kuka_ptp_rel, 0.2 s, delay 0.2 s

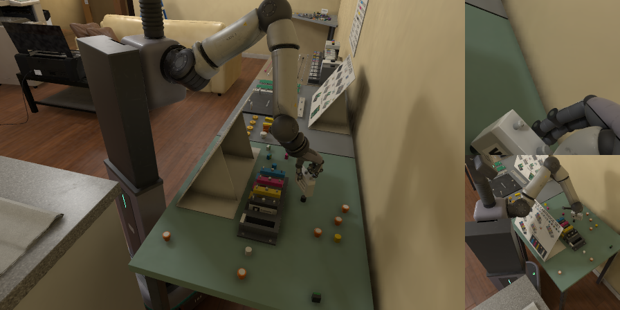R joints 141 36 -73 119 -70 52 42, 205 -530 944, 0 0 -100, 85 -52 0, 17, tips 13 22 105, 21 51 106, 5 52 105, -8 36 47. Torso joints 828. Base. Camera -425 -857 1465, 58 60 -56, 73 -69 2

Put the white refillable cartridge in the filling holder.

PTP_REL {A1 -0.48, A2 -2.39, A3 0.19, A4 3.34, A5 9.50, A6 -5.58, A7 4.62}
GRIP(2.1)
